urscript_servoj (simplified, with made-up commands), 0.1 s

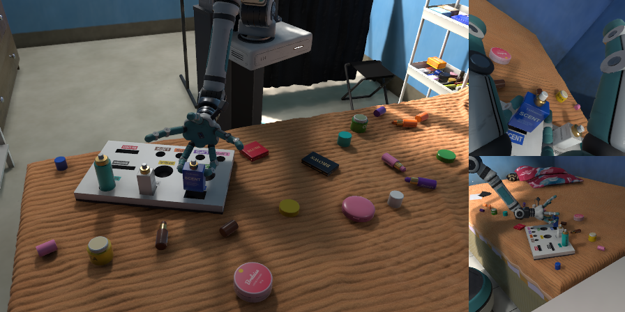R joints 54 47 101 -10 -52 113, 549 -610 796, 69 -71 -10, -70 -64 -30, 158, tips 0 -119 127, 110 -36 130, 69 95 129, -28 42 147, -50 -17 147. Torso joints 464. Base. Camera 1252 -1028 1398, -64 49 -59, 61 79 1
servoj([0.9411, 0.8138, 1.7637, -0.1796, -0.9112, 1.9752])
rq_move(0)
set_thumb([0.000, -0.119, 0.127])
set_index([0.110, -0.036, 0.130])
set_middle([0.069, 0.095, 0.129])
set_ring([-0.028, 0.042, 0.147])
set_little([-0.050, -0.017, 0.147])
set_torso([0.464])
set_base([0.000, 0.000, 0.0000])

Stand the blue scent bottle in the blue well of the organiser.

servoj([0.9388, 0.8167, 1.7525, -0.1882, -0.8871, 1.9613])
set_index([0.112, -0.036, 0.129])
set_middle([0.069, 0.094, 0.130])
set_ring([-0.030, 0.027, 0.144])
set_little([-0.043, -0.004, 0.145])
set_base([0.000, 0.000, 0.0001])
